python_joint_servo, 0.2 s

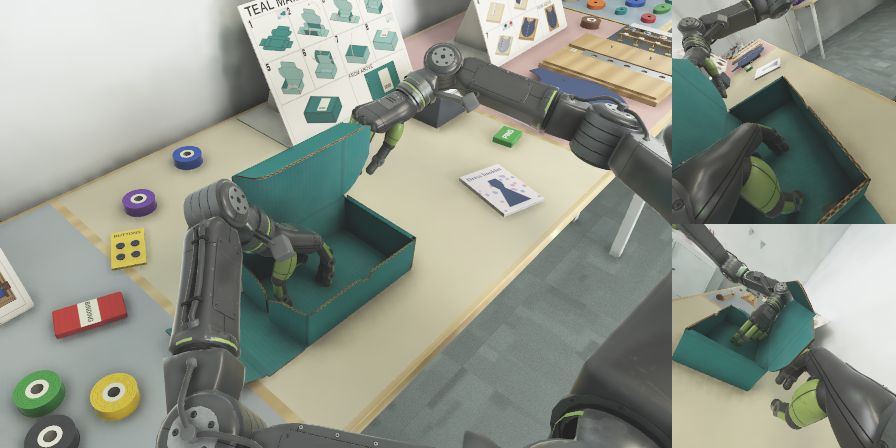R joints 83 33 -71 54 132 -72 -68, 603 -124 93, 5 41 -91, 13 90 41, 20, tips 15 29 124, 23 64 125, 7 64 125, -10 40 65, -22 39 58. L joints 73 31 -62 76 104 -84 -43, 503 95 17, -16 -2 -99, -4 100 -1, 58, tips 16 -9 124, 24 -82 125, 7 -82 123, -10 -40 64, -21 -40 58. Torso joints 236. Base. Camera 26 482 669, 56 -52 -65, -67 -74 2
right.servo_j([1.452, 0.575, -1.241, 0.939, 2.306, -1.251, -1.185])
right.gripper.move(0.020)
right.move_thumb(0.015, 0.029, 0.124)
right.move_index(0.023, 0.064, 0.125)
right.move_middle(0.007, 0.064, 0.125)
right.move_ring(-0.010, 0.040, 0.065)
right.move_little(-0.022, 0.039, 0.058)
left.servo_j([1.275, 0.543, -1.086, 1.327, 1.813, -1.462, -0.757])
left.gripper.move(0.058)
left.move_thumb(0.016, -0.009, 0.124)
left.move_index(0.024, -0.082, 0.125)
left.move_middle(0.007, -0.082, 0.123)
left.move_ring(-0.010, -0.040, 0.064)
left.move_little(-0.021, -0.040, 0.058)
torso.move(0.236)
base.move(0.000, 0.000, 0.000)

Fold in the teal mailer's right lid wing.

right.servo_j([1.433, 0.608, -1.224, 1.032, 2.310, -1.293, -1.192])
right.gripper.move(0.021)
right.move_thumb(0.015, 0.030, 0.124)
right.move_index(0.024, 0.064, 0.125)
right.move_ring(-0.010, 0.040, 0.066)
right.move_little(-0.021, 0.039, 0.059)
left.servo_j([1.248, 0.545, -1.098, 1.317, 1.803, -1.451, -0.769])
left.gripper.move(0.055)
left.move_thumb(0.015, -0.013, 0.124)
left.move_middle(0.006, -0.082, 0.125)
left.move_little(-0.021, -0.040, 0.057)
